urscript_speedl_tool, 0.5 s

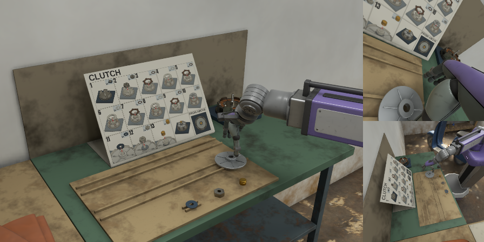R 161 587 1047, -1 100 4, -18 -4 98, 90, tips 15 -5 122, 21 100 120, 4 100 123, -13 100 119, -29 98 100. Base. Camera 656, 0 44 90, 100 -1 0

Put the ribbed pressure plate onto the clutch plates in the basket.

speedl(in_tool([0.015, -0.043, 0.022, 0.00, 0.00, 0.10]), a=5)
rq_move(9)
set_thumb([0.000, 0.000, 0.000])
set_index([0.000, 0.000, 0.000])
set_middle([0.000, 0.000, 0.000])
set_ring([0.000, 0.000, 0.000])
set_little([0.000, 0.000, 0.000])
set_base([0.000, 0.000, 0.000])
